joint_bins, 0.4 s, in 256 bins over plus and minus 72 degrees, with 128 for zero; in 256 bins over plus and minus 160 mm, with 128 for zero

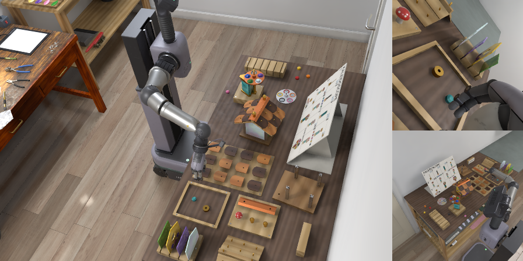R joints 156 64 6 72 -98 -74 85, 432 -600 81, -1 1 -100, -1 -100 -1, 28, tips 13 19 105, 20 60 105, 5 59 106, -8 33 55. Torso joints 668. Base. Camera 938 -1414 1527, -33 55 -77, 92 37 -13

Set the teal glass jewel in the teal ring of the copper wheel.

98 128 139 96 143 145 109 90 128 128 128 128 128 128 128 128 128 128 128 128 128 128 128 128
